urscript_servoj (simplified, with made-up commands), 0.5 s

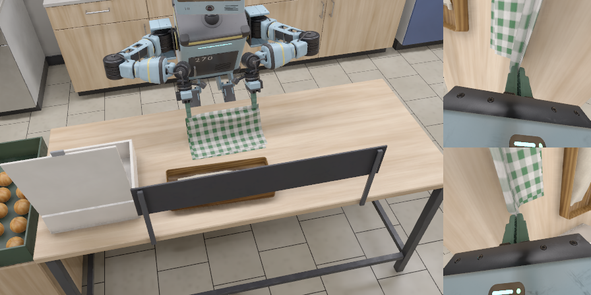R joints 131 49 -93 123 78 -84 -14, 502 -196 132, 38 0 -93, 93 -3 38, 2. L joints 130 34 -92 116 77 -87 -8, 509 110 131, 37 0 -93, -93 3 -37, 3. Torso joints 363. Base. Camera 1953 -320 1386, -69 13 -71, 22 98 -3
right: servoj([2.2931, 0.8513, -1.6284, 2.1413, 1.3544, -1.4708, -0.2365])
right: rq_move(251)
left: servoj([2.2619, 0.5876, -1.5987, 2.0274, 1.3417, -1.5164, -0.1477])
left: rq_move(249)
set_torso([0.363])
set_base([0.000, 0.000, 0.0000])

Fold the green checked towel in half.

right: servoj([2.2060, 0.8866, -1.6738, 2.2851, 1.2515, -1.4576, -0.1168])
right: rq_move(255)
left: servoj([2.1819, 0.6095, -1.6471, 2.1721, 1.2491, -1.5094, -0.0159])
left: rq_move(245)
set_base([0.000, 0.000, 0.0001])
